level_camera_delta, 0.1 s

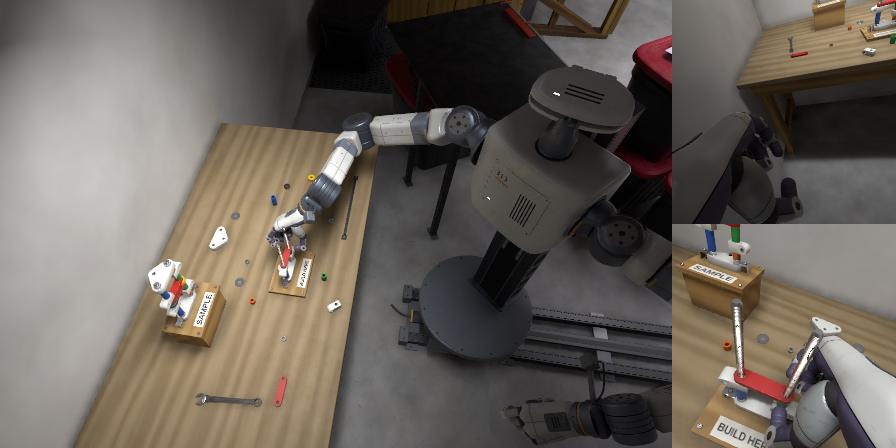R -181 1063 628, -5 91 -41, -99 2 16, 22, tips 17 21 107, 16 72 108, 7 44 74, -10 40 64, -22 39 59. L 357 1018 194, -11 94 33, 97 3 23, 16, tips 18 -26 107, 17 -68 108, 6 -44 74, -10 -40 66, -21 -39 59. Base. Camera 1157, -3 83 56, 100 4 0

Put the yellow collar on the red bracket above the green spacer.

R502489512500500500501t499500501i500500500m500500500r500500502l501500500 L500500500500500500499t500500500i501500500m500500499r500500500l500500500 B500500500
